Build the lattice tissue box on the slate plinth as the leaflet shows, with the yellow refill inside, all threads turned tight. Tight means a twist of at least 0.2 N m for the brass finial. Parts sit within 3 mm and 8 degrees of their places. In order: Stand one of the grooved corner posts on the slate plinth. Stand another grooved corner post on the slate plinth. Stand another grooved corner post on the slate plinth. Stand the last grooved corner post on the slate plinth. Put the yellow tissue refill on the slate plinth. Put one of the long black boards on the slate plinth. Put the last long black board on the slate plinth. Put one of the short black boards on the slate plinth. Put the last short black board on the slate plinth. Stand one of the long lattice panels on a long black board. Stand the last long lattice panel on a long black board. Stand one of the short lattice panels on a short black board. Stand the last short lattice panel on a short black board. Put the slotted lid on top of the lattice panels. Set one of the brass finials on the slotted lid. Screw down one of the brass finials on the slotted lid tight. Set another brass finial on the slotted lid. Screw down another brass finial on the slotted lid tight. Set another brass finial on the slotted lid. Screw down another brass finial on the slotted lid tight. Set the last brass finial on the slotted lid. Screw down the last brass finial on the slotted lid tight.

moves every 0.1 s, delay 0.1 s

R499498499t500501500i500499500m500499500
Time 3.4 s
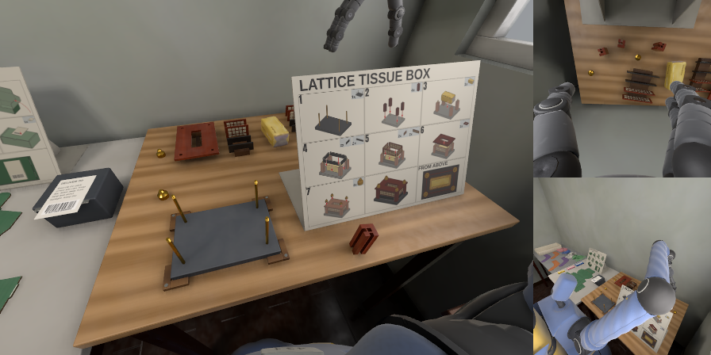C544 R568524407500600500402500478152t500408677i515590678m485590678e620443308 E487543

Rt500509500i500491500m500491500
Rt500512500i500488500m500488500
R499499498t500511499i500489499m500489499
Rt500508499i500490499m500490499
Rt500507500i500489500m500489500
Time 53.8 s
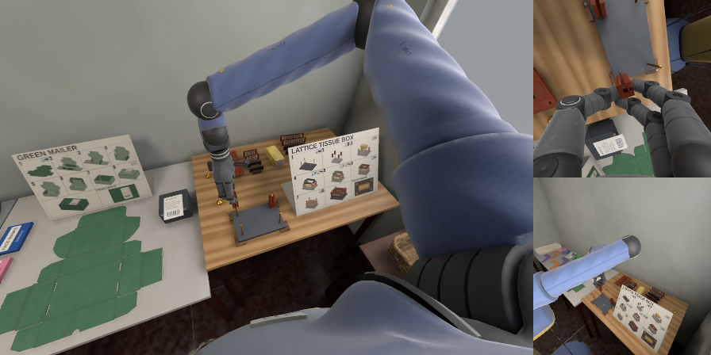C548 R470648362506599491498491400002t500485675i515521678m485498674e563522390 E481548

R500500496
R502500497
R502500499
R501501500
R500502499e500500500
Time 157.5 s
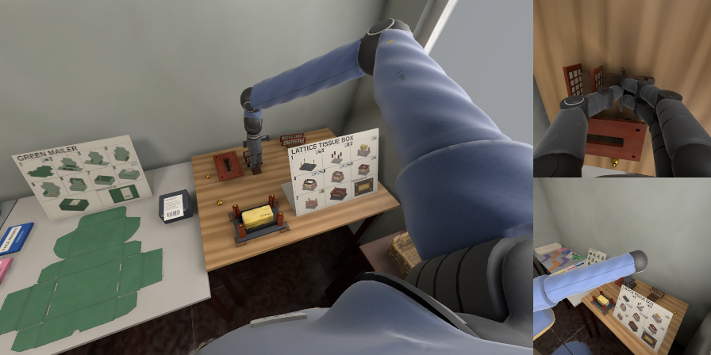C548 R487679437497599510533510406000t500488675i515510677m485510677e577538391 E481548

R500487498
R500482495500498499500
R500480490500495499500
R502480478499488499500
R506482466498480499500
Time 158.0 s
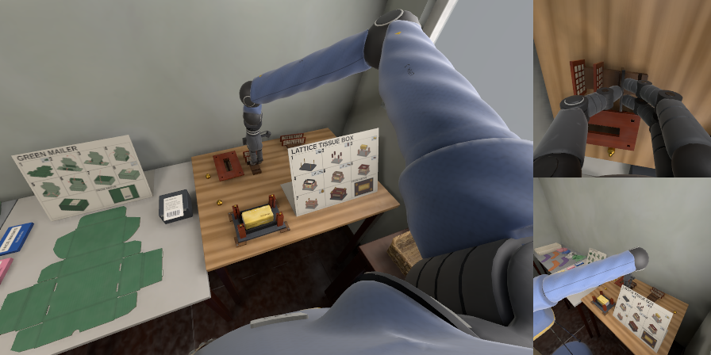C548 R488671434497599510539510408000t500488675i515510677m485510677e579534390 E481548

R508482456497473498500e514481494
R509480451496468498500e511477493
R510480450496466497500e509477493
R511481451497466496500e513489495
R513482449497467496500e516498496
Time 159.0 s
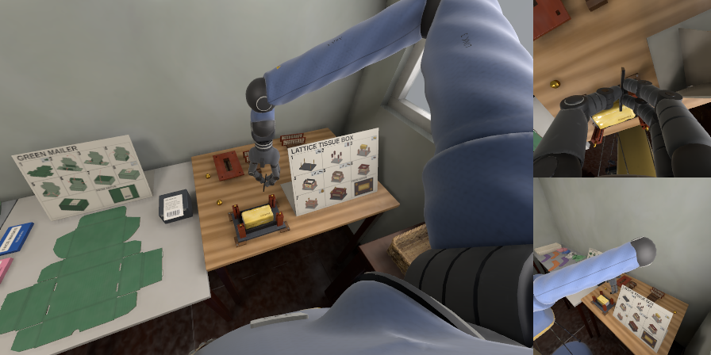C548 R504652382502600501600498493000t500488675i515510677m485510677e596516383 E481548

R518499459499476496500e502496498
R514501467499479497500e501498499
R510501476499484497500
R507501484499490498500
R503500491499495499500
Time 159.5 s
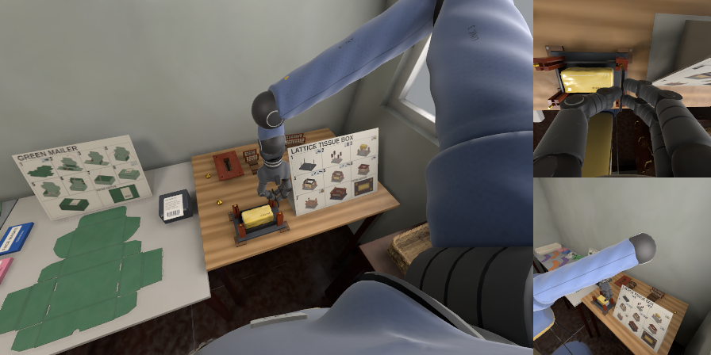C548 R512653364507600503595493531000t500488675i515510677m485510677e596511382 E481548

hold
hold
hold
hold
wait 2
R499503500502501501500e509512501
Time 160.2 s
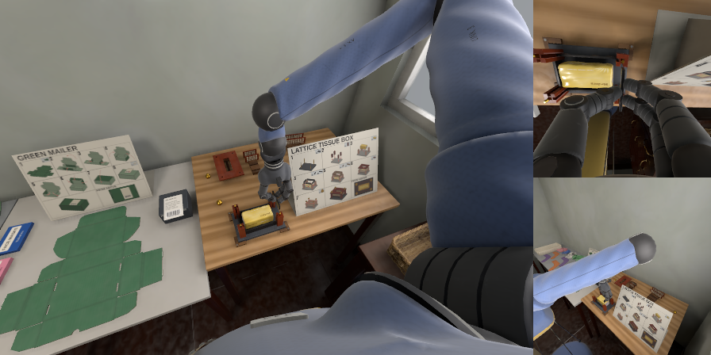C548 R513653363507600502594492533000t500488675i515510677m485510677e596512382 E481548

R500508500504501503500e514520501
R500510499504501503500e513521501
R500509497503500502500e509520502
R499507497e506515502
R499505498501500500500
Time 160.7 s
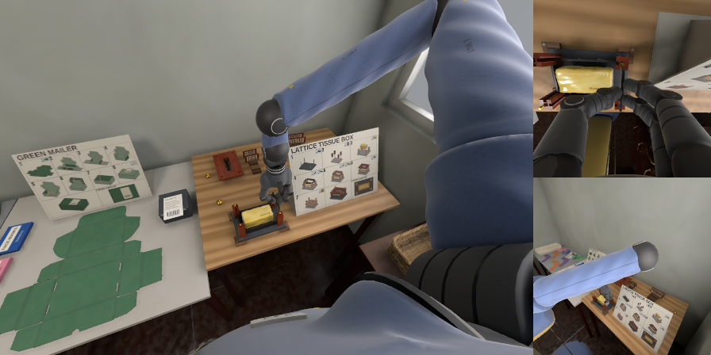C548 R513657363504600507595494532000t500488675i515510677m485510677e600519383 E481548

R499503498
hold
R500500498499500500500
R500500499498500499500
R499500500498499499500
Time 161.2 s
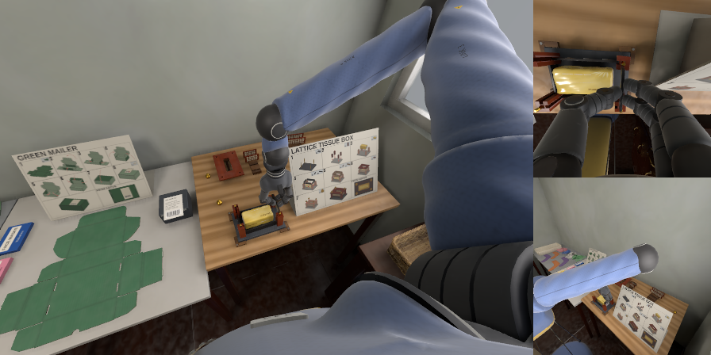C548 R513659363504600507595494532000t500488675i515510677m485510677e600522383 E481548

hold
R499500499499501500500
R500500499499502500500
R500500500498501499500
R499500500498499499500
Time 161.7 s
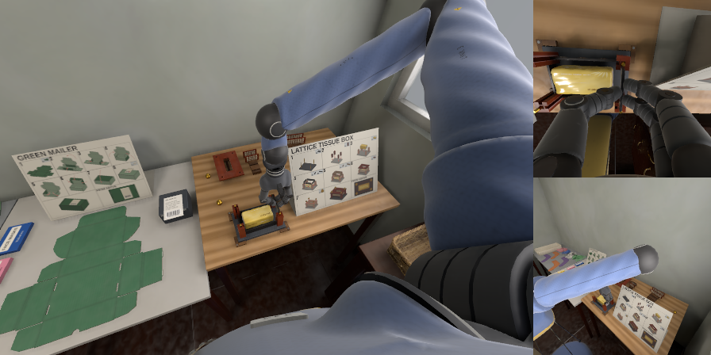C548 R513660363505600504595494532000t500488675i515510677m485510677e600522383 E481548

hold
hold
hold
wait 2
R499503499
R499508499
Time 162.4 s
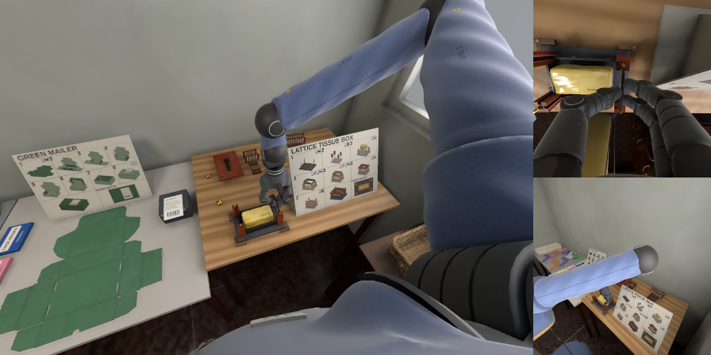C548 R513660363506600502594494533000t500488675i515510677m485510677e599523384 E481548

R499511499
R499511499
R499509499
R499505499
hold
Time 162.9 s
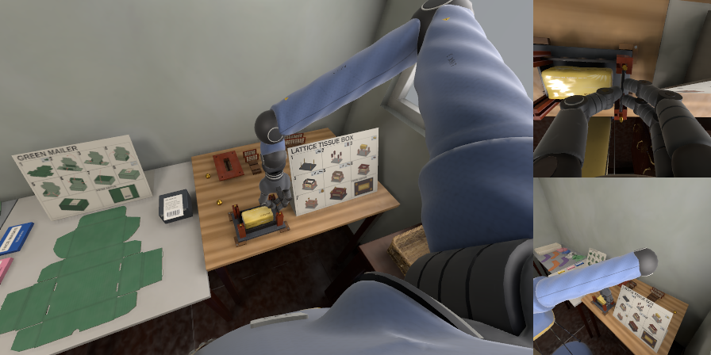C548 R513666363506600502594494533000t500488675i515510677m485510677e598527385 E481548

R500500499
hold
hold
Rt500512495i500489496m500489496
Rt500504499i500496499m500496499
Rt500499500i500501500m500501500
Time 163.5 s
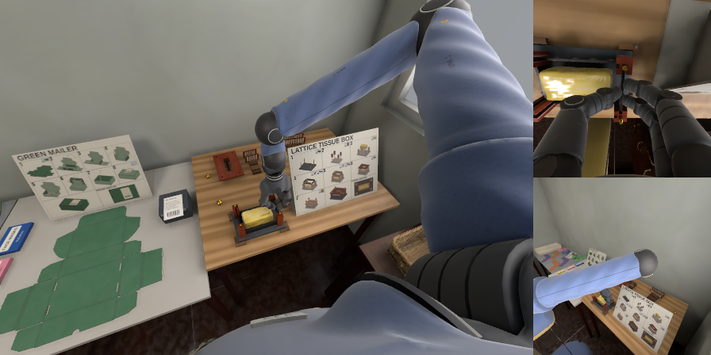C548 R513667363506600502594494532000t500488676i515510678m485510678e598528385 E481548

Rt500498500i500502500m500502500
Rt500497499i500503499m500503499
hold
Ri500502500m500502500
Rt500499501i500502501m500503501
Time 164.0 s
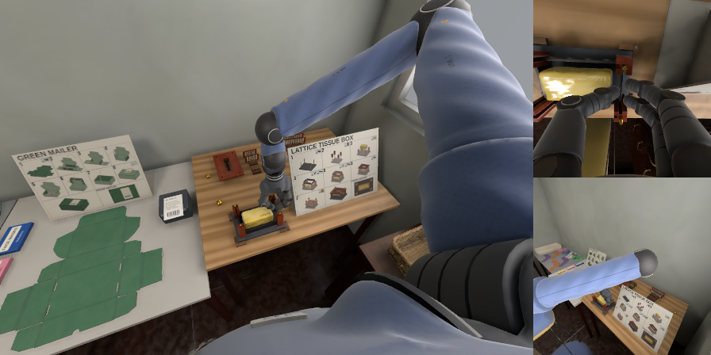C548 R513667363506600502594494532006t500484675i515513677m485513677e598528385 E481548

R499498499t500499501i500502501
Rt500498501i500502500
R499499499i500502500
Rm500501500
R499498499
R499492498
R500485498
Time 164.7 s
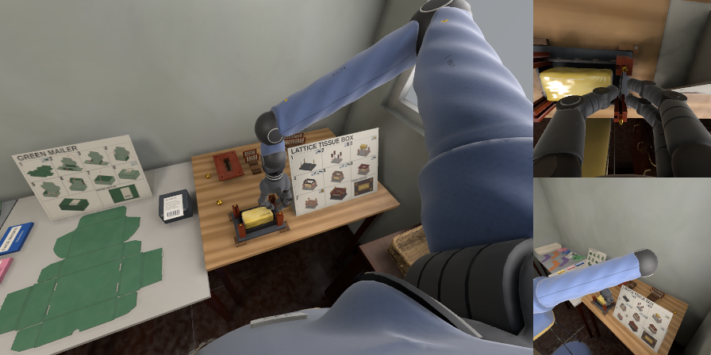C548 R513666363506600502594494533011t500482676i515516678m485516678e598527385 E481548

R499476500e508484494
R496471504499501500500e507480493
R489476518499504500500e501485496
R482485534500507499500
R479491546500511499500
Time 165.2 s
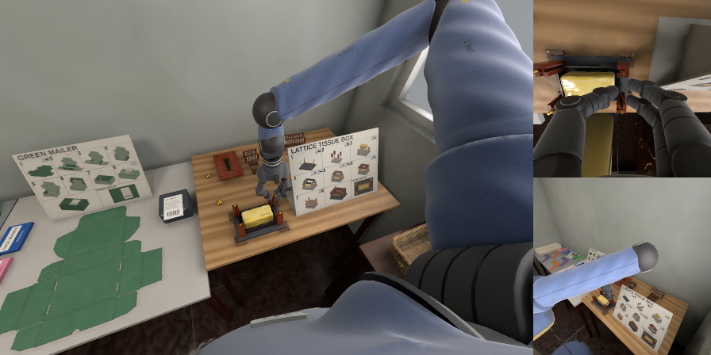C548 R510655370505600501596495529011t500482676i515516678m485516678e599519383 E481548

R480493552500515500500
R489494554501522500500e495502502
R497496554501528500500e499503501
R504499550501532500500e503509501
R510501547501534500500e506513501
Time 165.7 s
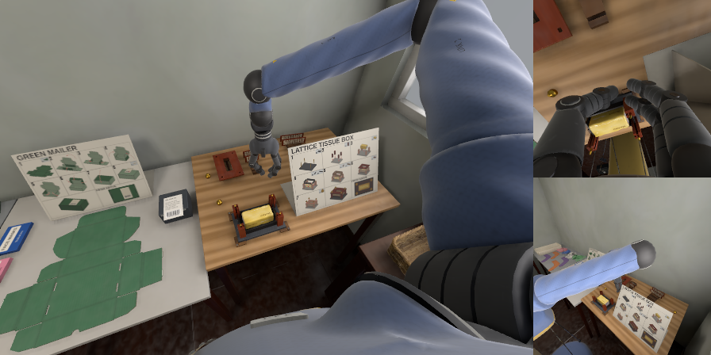C548 R504652399506600498599494489012t500482676i515516678m485516678e595519384 E481548

R515503545502535499500e509513501
R519504544502535499500e508515501
R521504546501534500500e510515500
R523505547501533500500e506516501
R523505548501530499500e502515502
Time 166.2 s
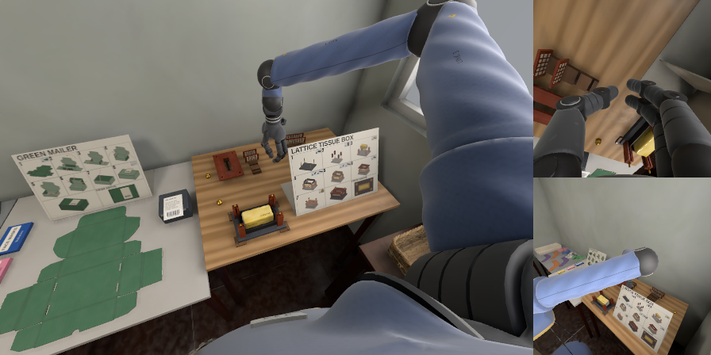C548 R513655425504600495570493429012t500482676i515516678m485516678e599525384 E481548

R523505550501526499500e496515504
R523506551501521499500e492515505
R522507551502516500500e488514506
R522508551502512500500
R523508549501510499500
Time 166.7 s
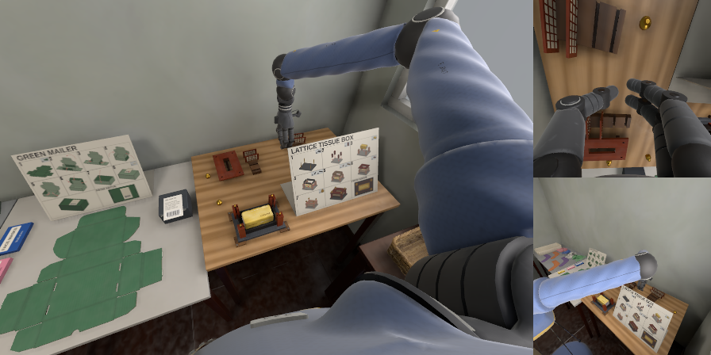C548 R526659454502600493535493407012t500482676i515516678m485516678e596533386 E481548

R524508547501508499500
R524509543502505499500
R522508536502504499500
R519507529502504500500
R513505522
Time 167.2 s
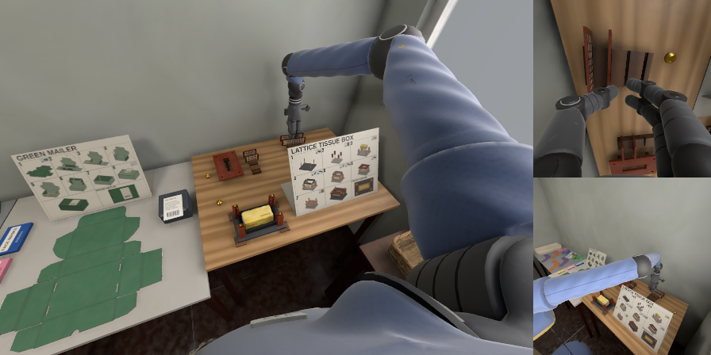C548 R539664478501600492522492403012t500482676i515516678m485516678e584541389 E481548

R509503513501501499500
R503500505
R500499500
hold
hold
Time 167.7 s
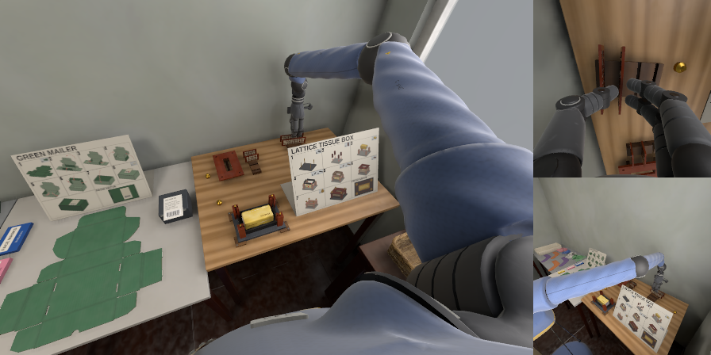C548 R542666483501600493520493402012t500482676i515516678m485516678e579545391 E481548

hold
hold
hold
R500504498
R501509498
R500512498
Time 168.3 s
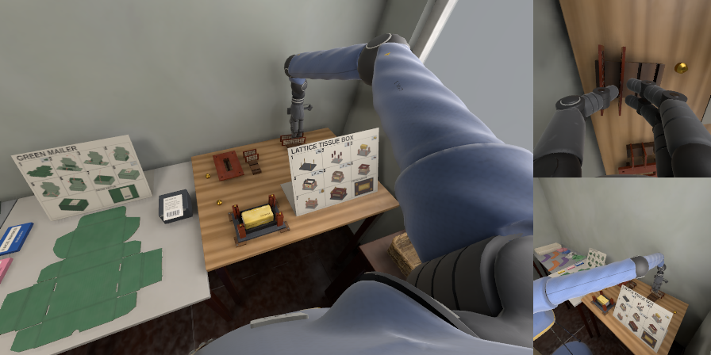C548 R542668484502600493520493402012t500482676i515516678m485516678e579545391 E481548

R500511499
R499510498
R499508498
R499504498
hold
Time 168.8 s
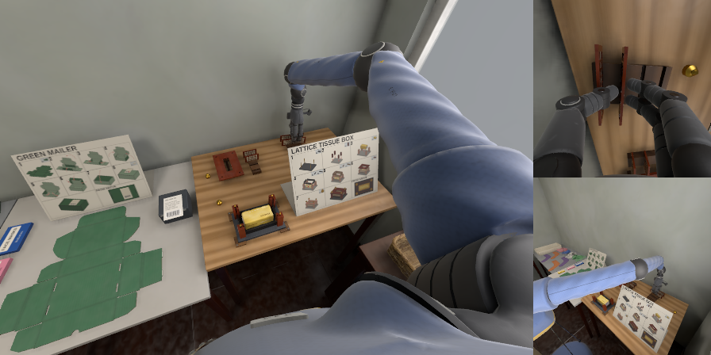C548 R542674484502600493520493402012t500482676i515516678m485516678e577550391 E481548

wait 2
R500498498
hold
R500498497
hold
R500497498
hold
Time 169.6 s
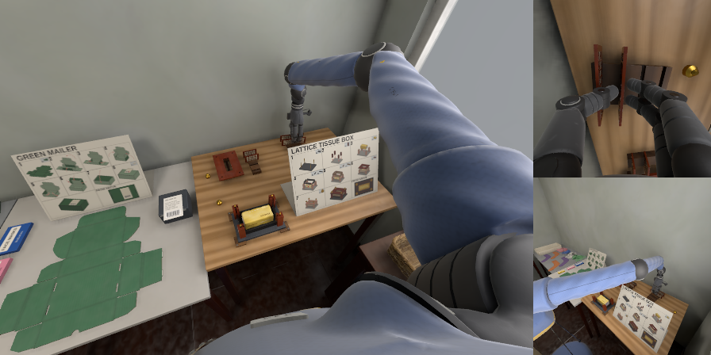C548 R543674483501600493520493402012t500482676i515516678m485516678e578550391 E481548

hold
Rt500504500i500496500m500496500
Rm500495500
Rt500505500i500495500m500495500
Rt500505500i500495500m500495500
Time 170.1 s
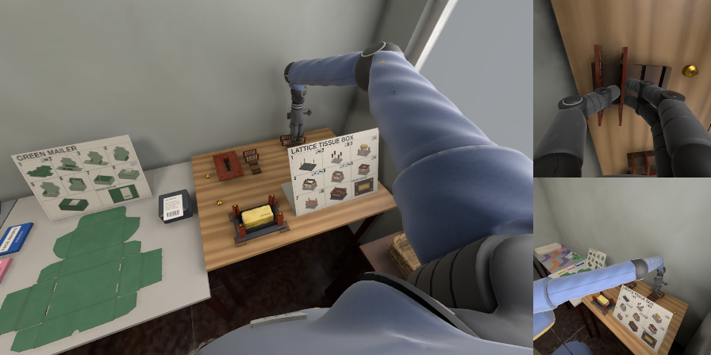C548 R543674484501600493520493402005t500486676i515513678m485513678e578550391 E481548

Rt500505500i500495500m500495500
Rt500503499i500498499m500497499
Rt500509495i500493496m500492496
Rt500516491i500488494m500487493
Rt500518490i500486493m500486493
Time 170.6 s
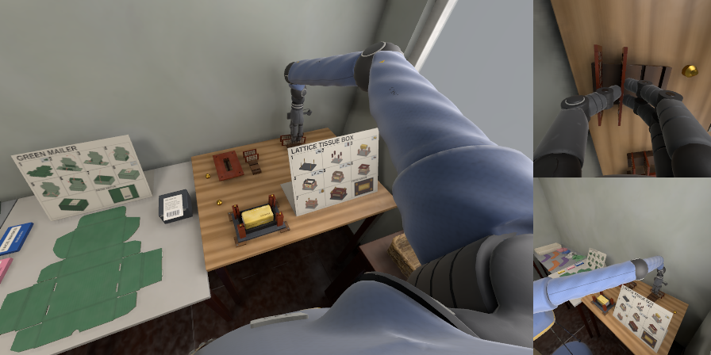C548 R543674484501600493520493402000t500488676i515511678m485510678e578550391 E481548

Rt500518491i500486494
Rm500486494
Rt500517492
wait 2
R500493498
R499487497
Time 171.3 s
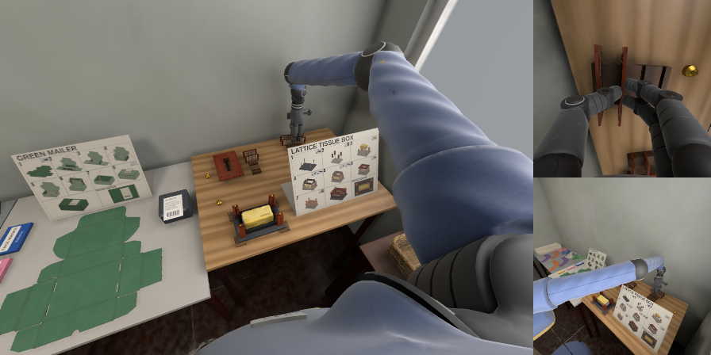C548 R543674483502600493520493402000t500489676i515511677m485510678e578550391 E481548

R497483492
R494482486
R487482474e516485496
R480485461500499500500
R476486454
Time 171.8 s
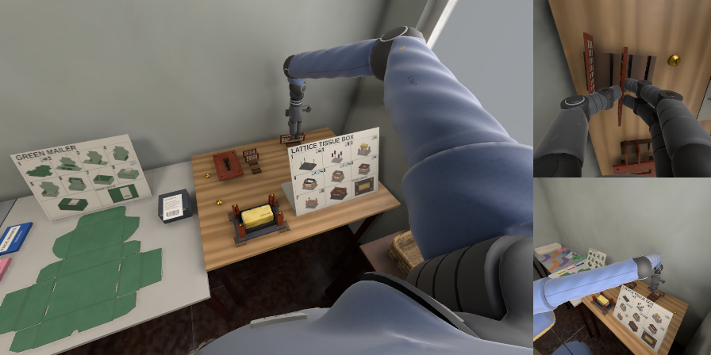C548 R538665475502600494520494402000t500489676i515511677m485510678e585541389 E481548

R474485450499499500500
R473486448499498500500
R472485448499498501500
R473486448499498501500
R472485449498498500500e505493498
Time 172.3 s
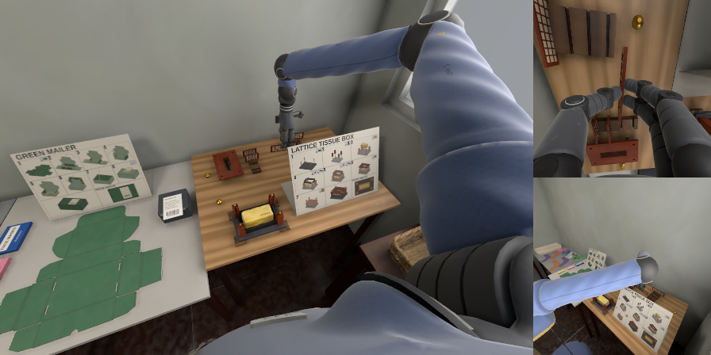C548 R524658448502600495523495403000t500489676i515511677m485510678e599534385 E481548

R472484450498498500500e501491499
R471483449499498500500e500492499
R473484448499498500500e494484499
R475483448498498500500e491478499
R477483447498498500500e495485499
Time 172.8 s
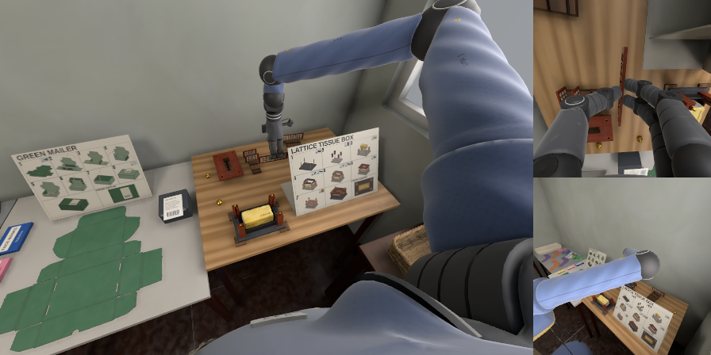C548 R510650420502600495527495404000t500489676i515511677m485510678e601527383 E481548

R480486445e499493499
R485490444499499500500e500496499
R488493443e499500500
R490496441499499500500e499503501
R491500441498498500500e498504502
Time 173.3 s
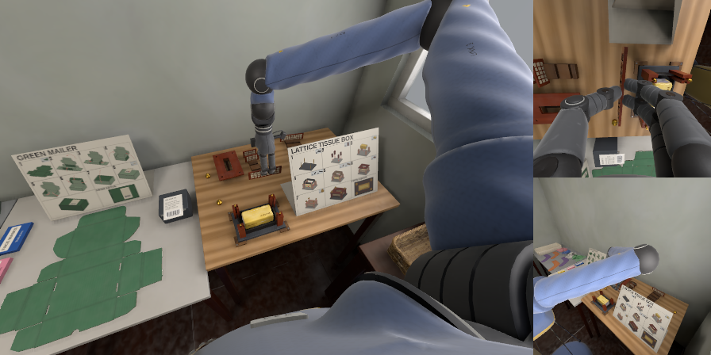C548 R502645390502600495529495404000t500489676i515511677m485510678e600521383 E481548

R493502443e496503502
R495503447499499500500e494505503
R496503451499499500500e492504503
R496504454499499500500
R497504458499499500500
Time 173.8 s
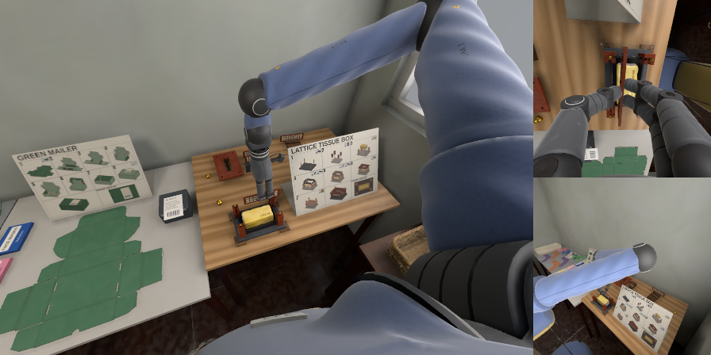C548 R499647361502600495531494405000t500489676i515511677m485510678e596522384 E481548

R497504463499499500500
R498503471499499500500
R498501481
R499500490
hold
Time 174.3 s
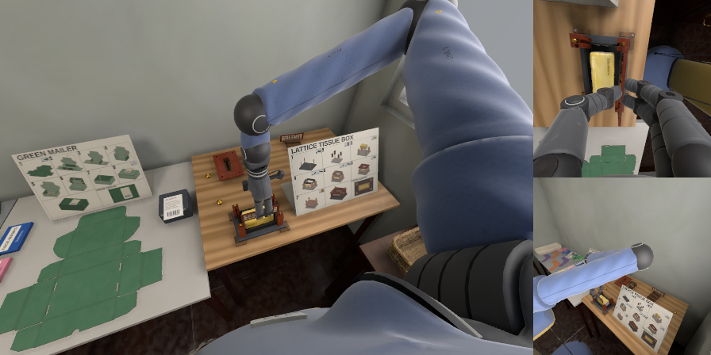C548 R499649346502600495533494406000t500489676i515511677m485510678e590524387 E481548

R500499498499500500500
hold
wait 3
R499499499
hold
R498499500
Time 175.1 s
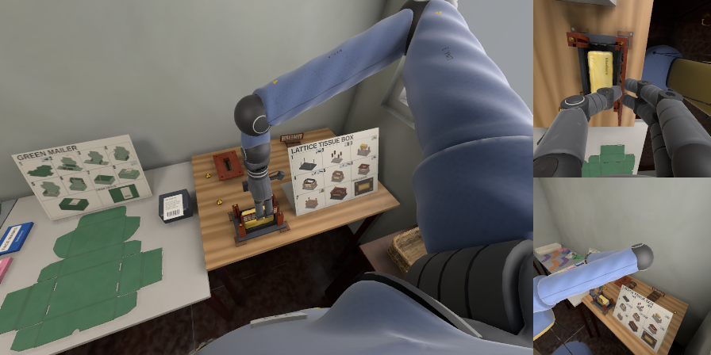C548 R499649346502600494533493406000t500489676i515511677m485510678e590525387 E481548

hold
hold
hold
R500502499500499498500e496500501
R500506501500498496500e489499503
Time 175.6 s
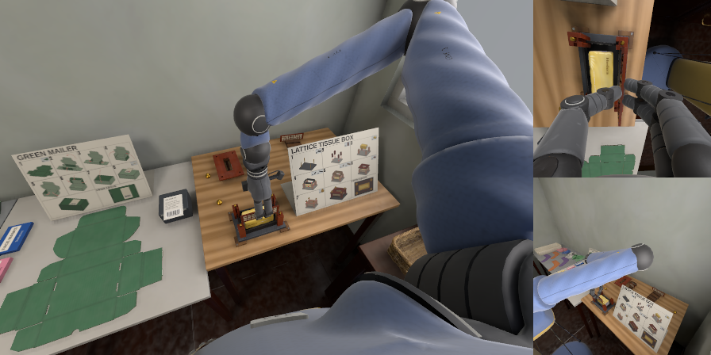C548 R498649346503600494533493406000t500489676i515511677m485510678e590525387 E481548

R499508501501498497500
R498508499501499498500
R499506498
R500504498
R499502498
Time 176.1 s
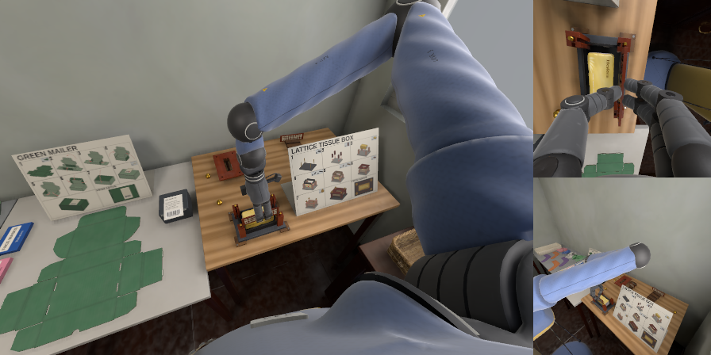C548 R499654346507600494535492407000t500489676i515511677m485510678e584526388 E481548

R497501498
hold
R499500499500500501500
hold
R500500499500499501500
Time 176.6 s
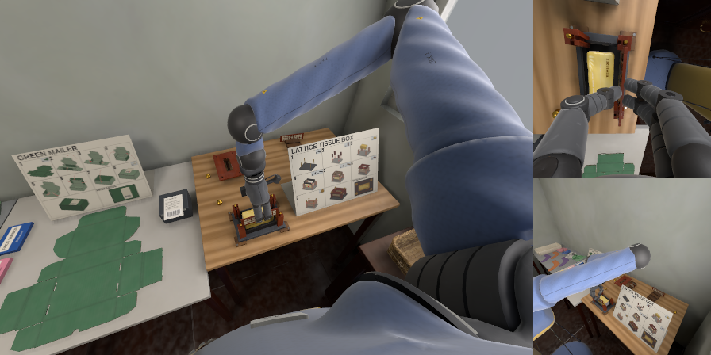C548 R498655346506600494535492407000t500489676i515511677m485510678e583527389 E481548

R500500499500500501500
R500500498500502501500
R500500498500501501500
R500500499
hold
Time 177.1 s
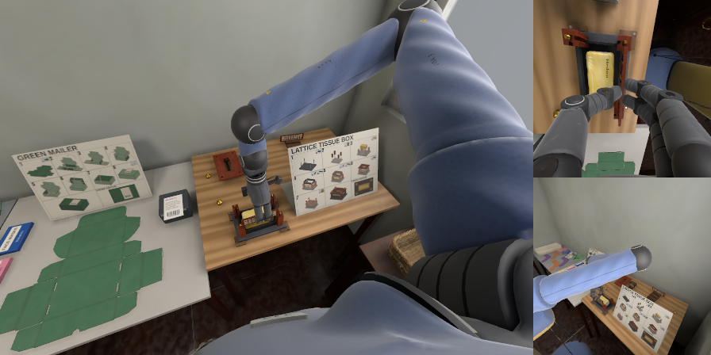C548 R498656346504600494534493406000t500489676i515511677m485510678e586529388 E481548

hold
hold
R500499499
R500499499500500501500
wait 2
R499493499
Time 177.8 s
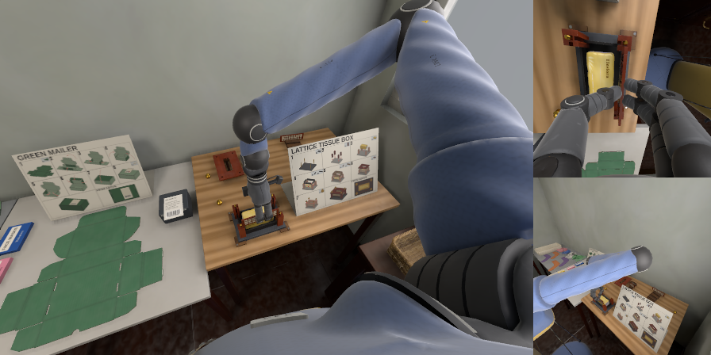C548 R499656347504600494535493406000t500489676i515511677m485510678e587529388 E481548

R499486499
R499484498
R499485498
R500490499
R500496499
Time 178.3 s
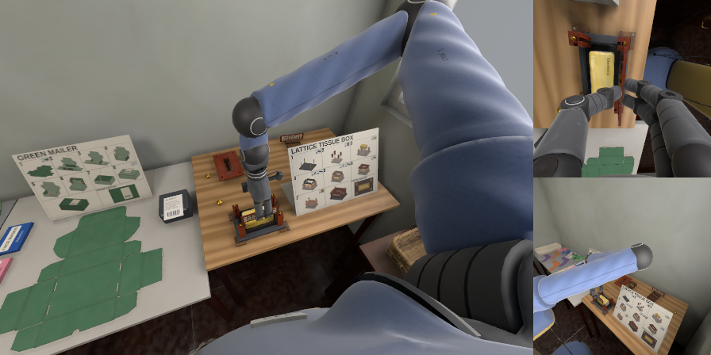C548 R498650346503600494535493406000t500489676i515511677m485510678e588525387 E481548

hold
hold
hold
hold
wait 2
R500503498500500499500
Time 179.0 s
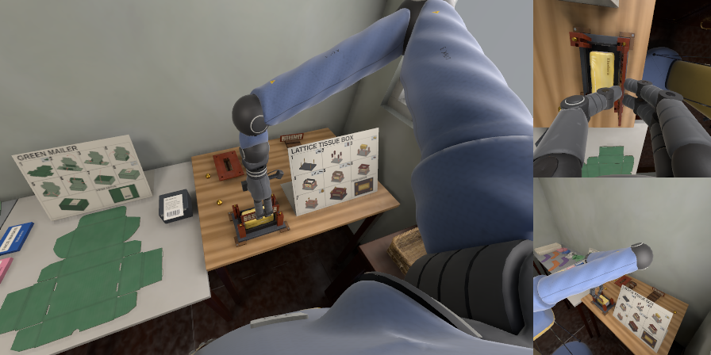C548 R499649347504600494534493406000t500489676i515511677m485510678e589525387 E481548

R501508497e498504501
R500509498500500499500
R499508498500500498500
R499507498
R499505499
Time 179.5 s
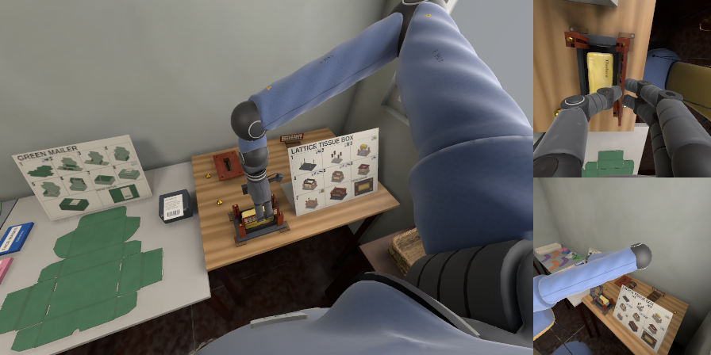C548 R499654346506600493534492406000t500489676i515511677m485510678e585526388 E481548

R498502499
R498500498
R498500498500500501500
R499500499500500502500
R500500499
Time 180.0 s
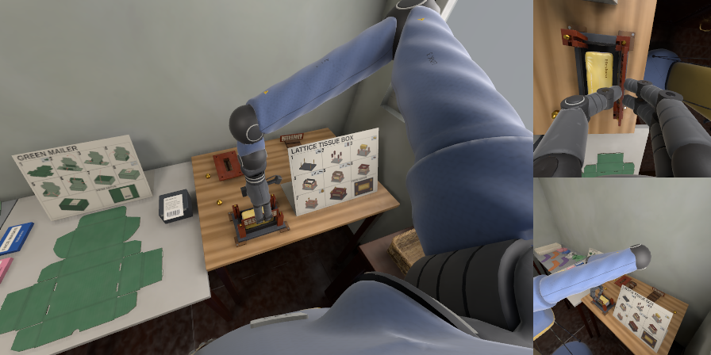C548 R498656346506600493534492406000t500489676i515511677m485510678e585528388 E481548

R500500499
hold
R500500498500501501500
hold
R501500499500500501500
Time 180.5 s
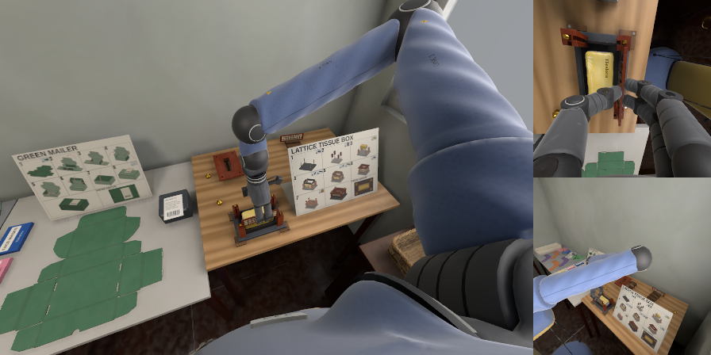C548 R499656346504600493534492406000t500489676i515511677m485510678e587529388 E481548

R500500499
hold
hold
hold
Rm500485493
hold
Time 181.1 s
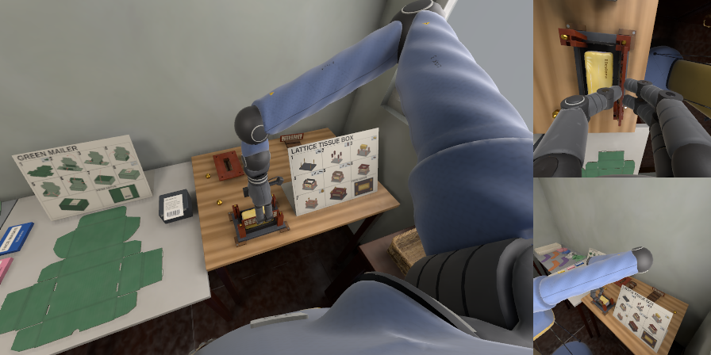C548 R499657346503600493534492406000t500489676i515511677m485510678e588530388 E481548

hold
R499505499
R499512499
R500517499500499500500
R500517499
R500513498
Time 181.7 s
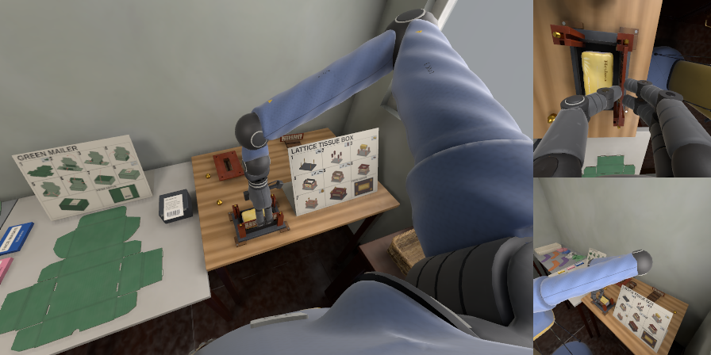C548 R499663346503600493535492407000t500489676i515511677m485510678e587534389 E481548

R499508499
hold
R500500498
hold
hold
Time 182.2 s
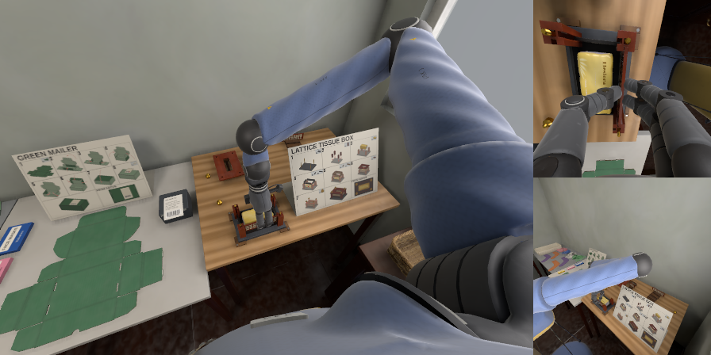C548 R499666346503600493535492407000t500489676i515511677m485510678e587537389 E481548

hold
R499499499t500513494i500490496m500489495
Rt500504499i500496499m500496499
Rt500499500i500501500m500501500
Rt500498500i500502500m500502500
Rt500497499i500503499m500503499
Ri500503500m500503500
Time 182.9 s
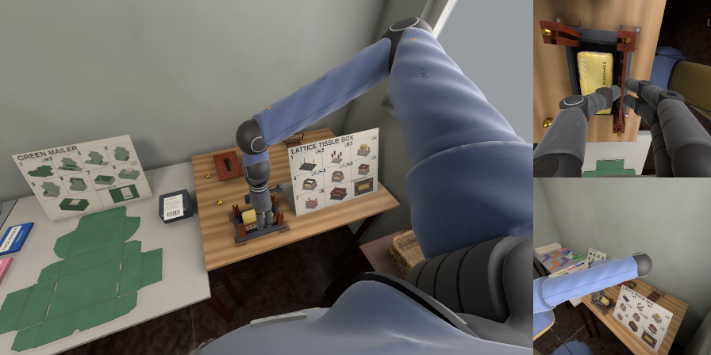C548 R499666346503600493535492407004t500486676i515513678m485512678e587537389 E481548

Rt500498500i500502500m500502500
Rm500503500
Rt500498500i500501500m500502500
Rt500498500i500502500
Rt500498501
hold
R499497499e503498499
R499492499m500501500e506493499
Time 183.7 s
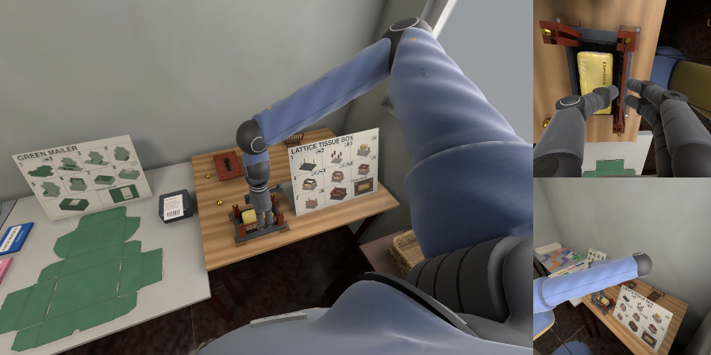C548 R499666346503600493535492407012t500482677i515516678m485516678e587537389 E481548

R499485499e507488498
R498477504
R497474512
R494481529
R491492546e510494497
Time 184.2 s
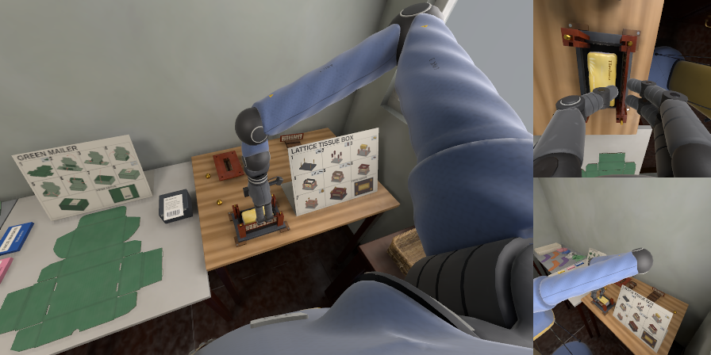C548 R498657349503600493535493407012t500482677i515517678m485517678e589530388 E481548

R491498555500501500500e507498498
R492498558e505499499
R495498558e503499499
R498500558502501500500e503499499
R503501558503501501500e504502499
